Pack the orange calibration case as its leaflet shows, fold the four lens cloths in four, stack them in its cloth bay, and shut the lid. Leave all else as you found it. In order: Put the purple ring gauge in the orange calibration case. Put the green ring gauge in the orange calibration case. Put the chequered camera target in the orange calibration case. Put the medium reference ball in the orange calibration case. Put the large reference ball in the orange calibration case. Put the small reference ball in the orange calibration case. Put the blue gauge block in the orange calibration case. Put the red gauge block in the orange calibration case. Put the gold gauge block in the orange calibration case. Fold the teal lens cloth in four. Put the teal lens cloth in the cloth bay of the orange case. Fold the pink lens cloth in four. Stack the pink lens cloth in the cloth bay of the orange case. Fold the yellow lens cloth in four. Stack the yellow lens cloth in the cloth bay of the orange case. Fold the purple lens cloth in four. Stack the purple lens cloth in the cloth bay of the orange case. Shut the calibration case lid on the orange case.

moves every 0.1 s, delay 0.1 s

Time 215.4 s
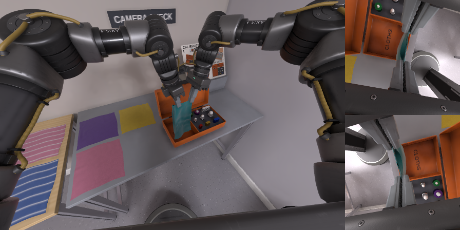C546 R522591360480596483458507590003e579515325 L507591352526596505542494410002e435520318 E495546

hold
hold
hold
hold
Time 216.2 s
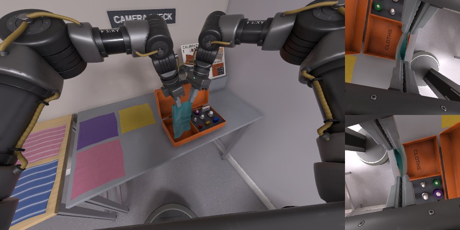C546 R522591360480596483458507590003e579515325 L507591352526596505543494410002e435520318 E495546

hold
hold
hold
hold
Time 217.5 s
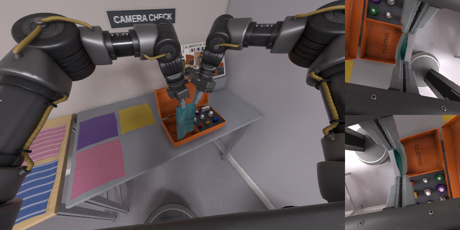C546 R528593359479597485460506592003e586517324 L512593351526596505540494408002e440521318 E495546

R501516500500501501500 L501515500501501501500
R500521501 L500521500
R500524501501500501500 L499524501
R499525501 L498525502501500500500
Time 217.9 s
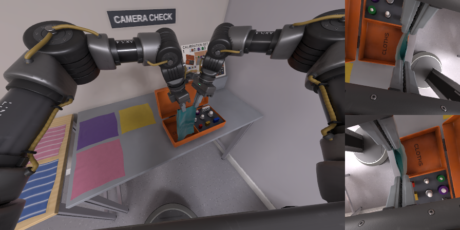C546 R528599359478596485462505592003e588521326 L513599352525597506538496408002e441525319 E495546

R498522502502500500500 L498522503
R498519504 L498519504501500500500
R496515508 L496515507501500501500
R494513512501500501500 L494513511
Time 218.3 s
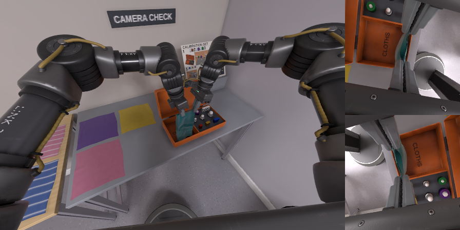C546 R528608359478597487461504592003e588527327 L513608352525597507538496408002e441531321 E495546

R493512515502500501500 L493513514502500501500
R493514515 L492514516
R492515516 L492515517
R492517517501500501500 L492517516501500500500
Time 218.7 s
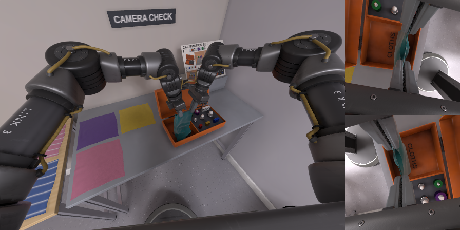C546 R525613365477597488461502592003e584530329 L510613358524597508538499408002e441534322 E495546

R492519518502500501500 L491519517
R491521518 L491521518502500501500e502509501
R491522518 L491521518e504510501
R491521518501500500500 L491521518
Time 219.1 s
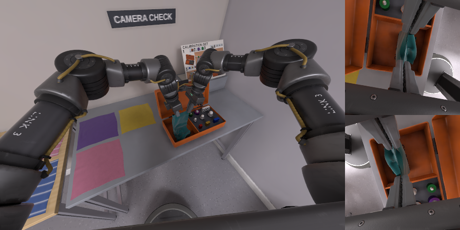C546 R522621371476597489461501592003e577536332 L507621364524597509538499408002e442539322 E495546

R492520517 L491520517501500500500
R492520517502500501500 L492520517
R492518516 L492518516
R493516515 L493516515501500501500
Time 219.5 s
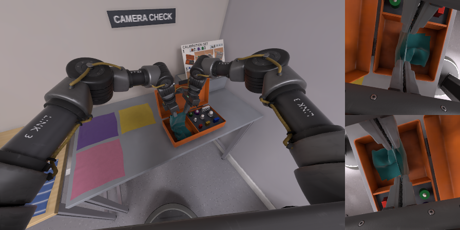C546 R519629378476597490461500592003e569542334 L504629371523597510538501408002e444544323 E495546

R494513513 L495513512
R495511511501501500500 L495511510
R496508509 L495509509
R496506507 L496506507501500500500
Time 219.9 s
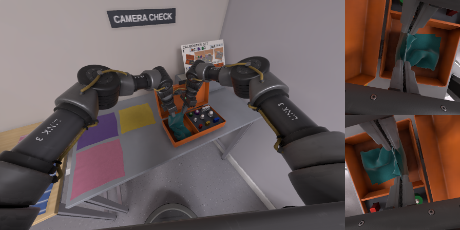C546 R517634384475596491461499592003e561547334 L501634376523597511538502408002e447549323 E495546

R498503504 L498503504
R499501502
L500500500
hold
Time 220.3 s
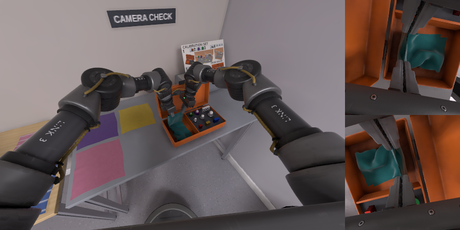C546 R516636386475597492462498592003e557549334 L500636378523597512538502408002e448550323 E495546

hold
R502501496501500500500 L502501496
R504502492 L504501492501500501500
R506502488502500501500 L506502488502500501500
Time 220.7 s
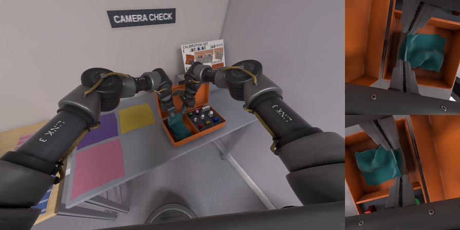C546 R516636385475597492462498592003e558549334 L501636378523597512538503408002e448550323 E495546

R508503486502500501500 L507503486502500501500
R509504484503500502500e534496498 L508505484503500501500
R509507482503500502500 L508507483503500501500
R509509482503500502500 L508509482503500502500
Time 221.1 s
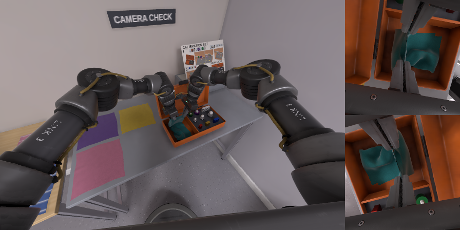C546 R519639379474596496462494592003e569549334 L504639372521597515538506408002e445551323 E495546

R509512481503500501500 L509511481503500502500
R509512483503500502500 L509512482504500502500
R508514483504500502500 L509514483504500502500
R508516484504500502500 L508517484504500502500
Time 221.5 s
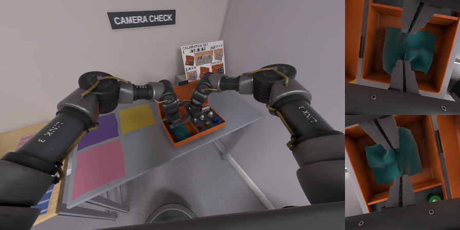C546 R522645372471596500462488592003e584552332 L507645365518596521538512408002e445554323 E495546

R507517485504500502500 L507518485504500502500
R507518486503500502500 L507518487504500501500
R506519488503500502500 L506519488503500502500
R505519490504500502500 L504519490503500502500
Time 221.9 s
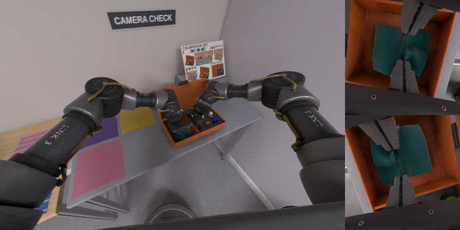C546 R525651367469595505463483591003e590556331 L510651360517595525538517409002e446557323 E495546

R505520492504500502500e511512496 L504519491503500502500e509511499
R504519493503500501500 L503519493504500501500e509511499
R503517495503500501500 L503517495504500501500
R502515497503500501500 L501515497503500501500
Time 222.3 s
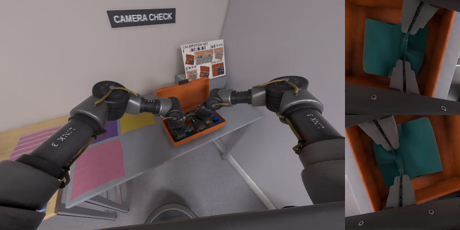C546 R526656364467594509463478590003e594559329 L511656357514594530538522410002e449560322 E495546

R501514498503500502500 L501514498502500502500
R501512499 L501512499502500501500
R501510499502500501500 L501510499502500501500
hold
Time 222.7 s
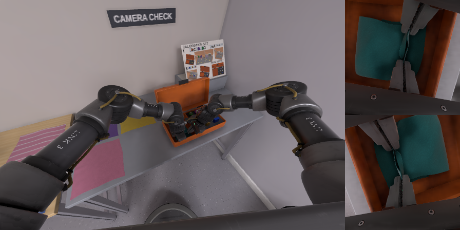C546 R527661363466593512463475590003e596563328 L512661356513594532537526411002e452564322 E495546

L499503500
hold
hold
R501501499500500500509 L500501499500500500510
R501500497500500500515 L501500497500500500516
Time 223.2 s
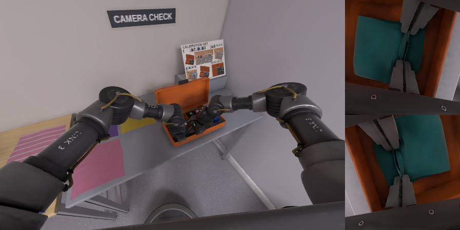C546 R527662363465593513463474589003e597564328 L512662356513593533537527411002e452565322 E495546

R502499495 L501499496
R503499494 L502498495
R502498496 L502499496
R501496498 L502497498
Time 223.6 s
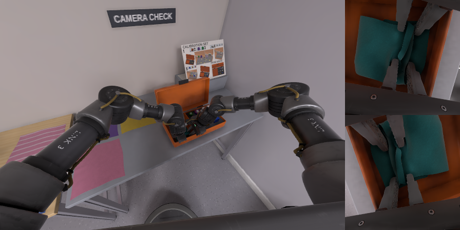C546 R528661361465593513463473589018e599564327 L513661354513593533537527411018e452564322 E495546

R499491500 L500492500
R499486501 L499485500
R498478502 L498477502
R498472503e500479501 L498472503e498476502
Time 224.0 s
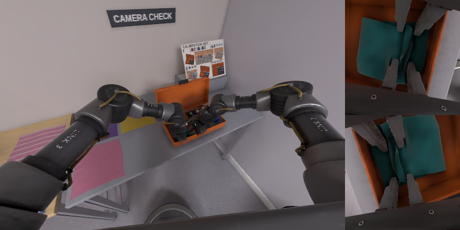C546 R528657361465593513463473589018e600561327 L513657354513593533537527411018e451561322 E495546

R498466505 L498466505e496472502
R498466504 L499466504
R499476502 L499476502
L499490501
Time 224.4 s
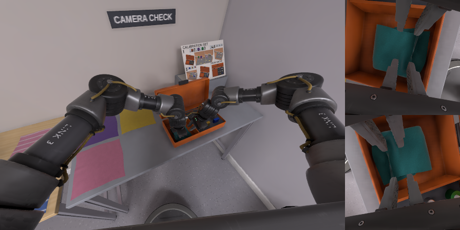C546 R527647363465593513463473589018e600554327 L512647356513593533537527411018e450554323 E495546

hold
L500500501
hold
R496499499499501499500 L494499499499501501500
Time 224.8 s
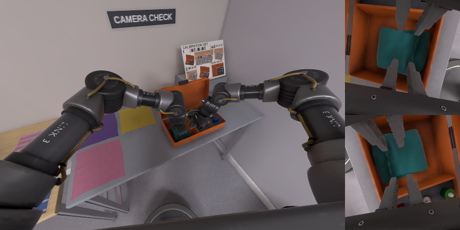C546 R527645363465593513463474589018e600553327 L512645356513593533537527411018e449552323 E495546

R489498496498503498500 L483498498498503501500
R480496494497506496504 L468497498496505502504
R471495491496508494500 L453495497495508503500
R465494489496510493506 L444494496493509504507e455484501
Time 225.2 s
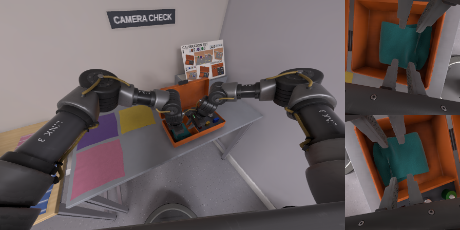C546 R522644362469594512467477592021e592551330 L504644356512595530532524409018e439550324 E495546

R463494488496511493500 L440494495493509505500
R464493487495511493503 L441493495493509505500
R465493487495511493500e449491507 L442493495493510505500
R465493487495511493503e446490504 L443494496493510504505
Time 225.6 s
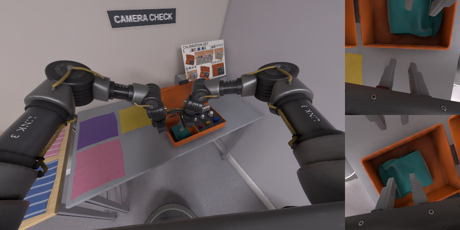C546 R510641358478597510478485596027e579549333 L484641354510597521521519404025e426545323 E495546

R464494487495511493500 L442494496493510504500
R464494487495511493503 L441494495493509505503
R463493487495511493500 L440493495492509505500e468486489
R466493488495510493500 L443493495493509505500
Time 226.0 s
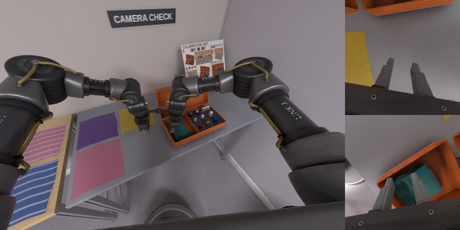C546 R496639353489599506491493599033e559547334 L462639352506599511507511401033e410540320 E495546

R469494489496509494500 L448494496494508504500
R474495491497508495503 L457495497495507504503
R480496492497506496500e467496491 L468496498496505503500
R488497495498504497500e478493493 L481497499497503502500
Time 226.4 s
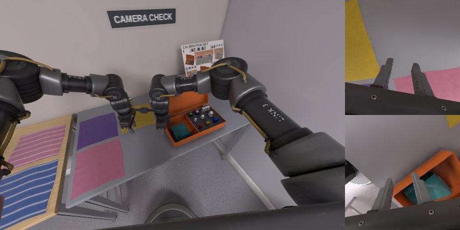C546 R484637349497600501504499600036e541546332 L441637351501600502495502400036e399536316 E495546

hold
L499500500
hold
L500500500
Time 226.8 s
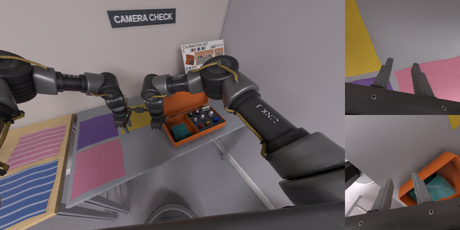C546 R481636347500600499507501600036e535544330 L436636351500600499493499400036e397535315 E495546

B500500501
B500500508
B500500521
R499500499 B500500537
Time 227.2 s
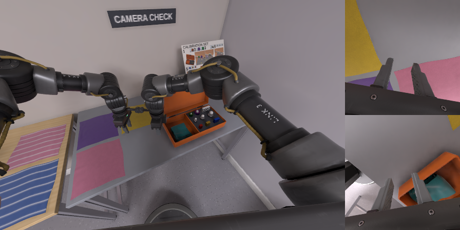C546 R481636347500600499507501600036e535544330 L436636351500600499493499400036e397535315 E495546

R497500499 L498500499 B500500550
L497500499 B500500561
B500500569
R499500499 L499500499 B500500574
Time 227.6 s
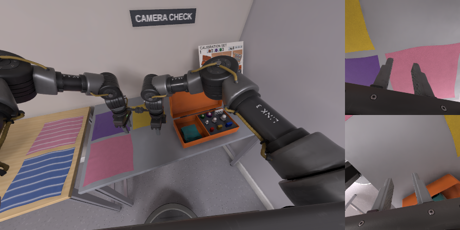C546 R480636347500600499507501600036e535545330 L436636351500600499493499400036e397535314 E495546

B500500573
B500500571
B500500565
B500500556
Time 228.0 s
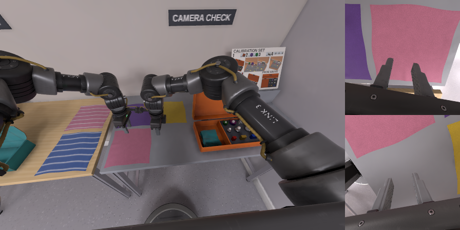C546 R480636347500600499507501600036e532545330 L436636351500600500493499400036e395535312 E495546

B500500542
R502499500 L502499500 B500500527
B500500512
R504500501 L504499501
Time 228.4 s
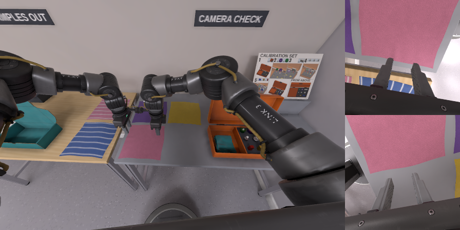C546 R481636347500600499507501600036e535545330 L436636351500600500493500400036e398535315 E495546

hold
hold
hold
hold
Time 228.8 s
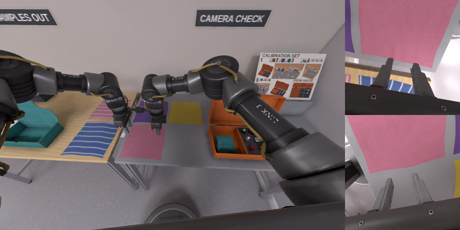C546 R481636347500600499507501600036e535545330 L436636351500600499493499400036e397535314 E495546

R498504501 L498504500
R498510502 L497510502
R496518504 L495518503
R494522505500499500500 L494522504
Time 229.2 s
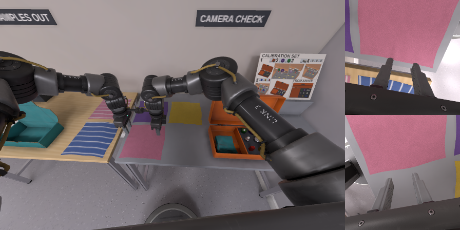C546 R480638348500600499507501600036e533547330 L435638351500600499493499400036e397538315 E495546

R493525505 L493526503500499500500
R494526504 L494526503
R496527503501500500500 L496526502
R497526503 L497526502501499500500
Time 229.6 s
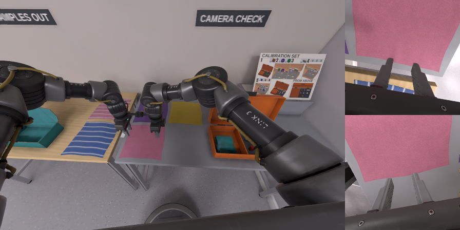C546 R478647349500600499506501600036e530553328 L433647352500600499494499400036e397543316 E495546

R498526502501499500500 L498526501
R499526501 L499527500
R500525500 L499525500
R500522500 L500522500e501521501
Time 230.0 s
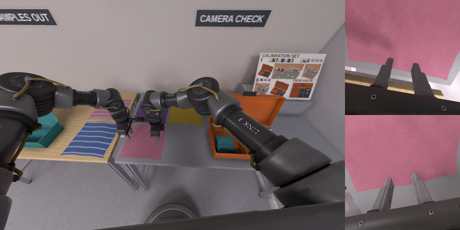C546 R477657350500600500506500600036e527560327 L432657353500600500495500400036e398551317 E495546

R500517500 L500517500e500518500
R500512499 L500512500
L500505500
R500502499
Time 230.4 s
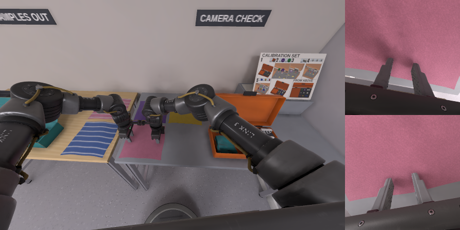C546 R477664350500600500506500600036e525566326 L432664353500600500495500400036e399558317 E495546

hold
hold
hold
R500501500 L500501500
R500502500 L500502500
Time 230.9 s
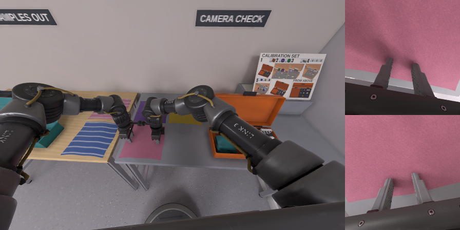C546 R477665350500600500506500600036e525566326 L432665353500600500494500400036e399558317 E495546

R500503500 L500503500
R500503500 L500502500
R500503500 L500503500
R500503500
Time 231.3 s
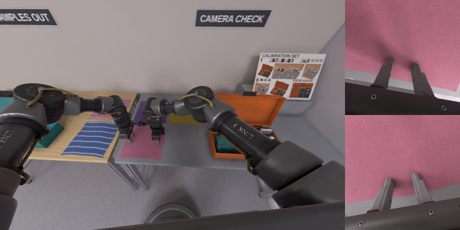C546 R477666351500600500506500600036e525567325 L432665353500600500494500400036e399559317 E495546

hold
hold
R500503500500500500495 L500503500500500500495
hold
hold
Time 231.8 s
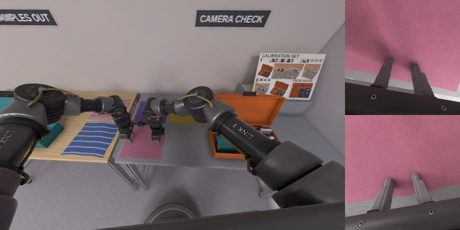C546 R477666351500600500506500600036e525567326 L432666353500600500494500400036e399559317 E495546

hold
hold
hold
R500503501500500500496 L500503500500500500497
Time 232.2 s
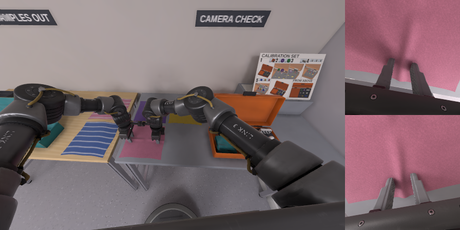C546 R477666351500600500506500600031e525567326 L432666353500600500494500400031e399559318 E495546

hold
hold
hold
R500503500500500500496 L500503500500500500495
hold
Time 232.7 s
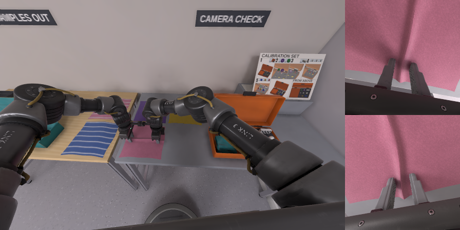C546 R477666351500600500505500600028e525567326 L432666353500600500494500400028e399559318 E495546

hold
hold
R501503501500500500496 L500503501500500500496
hold
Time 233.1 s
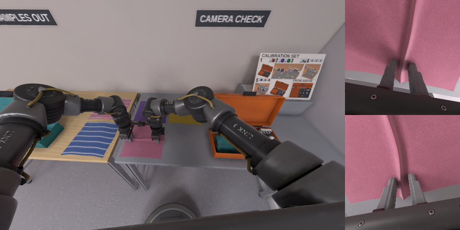C546 R477666351500600500505500600020e525567326 L432666353500600500494500400020e399559317 E495546

hold
hold
R500503501500500500496 L500503500500500500496
hold
hold
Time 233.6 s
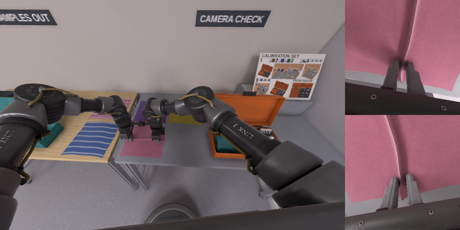C546 R477666351500600500505500600016e525567326 L432666353500600500494500400016e399559318 E495546

hold
R500503500500500500496 L499503501500500500496
hold
hold
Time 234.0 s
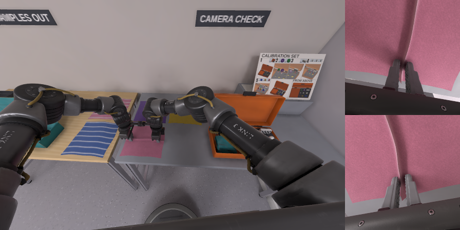C546 R477666351500600500505500600012e525567326 L432666353500600500494500400012e399559317 E495546

hold
R500503501500500500494 L500503500500500500494
R500502501500500500494 L500503500500500500494
hold
R501503501
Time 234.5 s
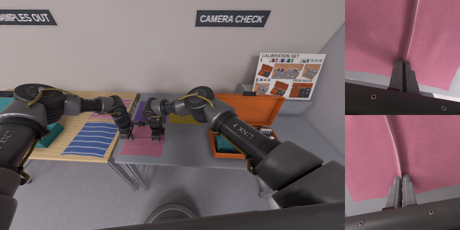C546 R477666351500600500505500600004e525567326 L432666353500600500494500400003e399559317 E495546

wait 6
R500502501500500499497 L499502500499500500497
R500501501 L499501500
hold
R501500501 L500500500
